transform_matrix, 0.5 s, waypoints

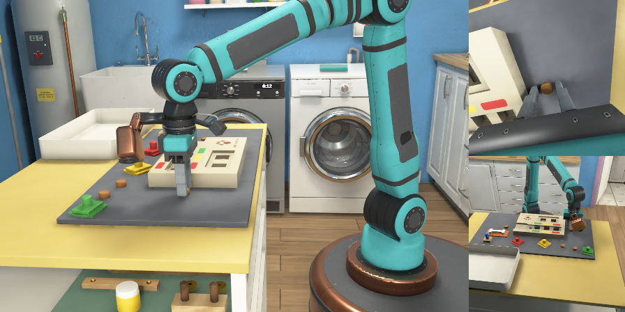R 606 340 32, 0 0 -100, 4 100 0, 34. Camera 434 1238 385, 7 -95 -30, -100 -6 -3
matrix: -0.999 0.037 -0.003 0.606 0.037 0.999 -0.003 0.340 0.003 -0.003 -1.000 0.032; gripper: 0.034

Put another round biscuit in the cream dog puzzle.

matrix: -0.999 0.038 0.001 0.606 0.038 0.999 0.002 0.341 -0.001 0.002 -1.000 0.031; gripper: 0.028
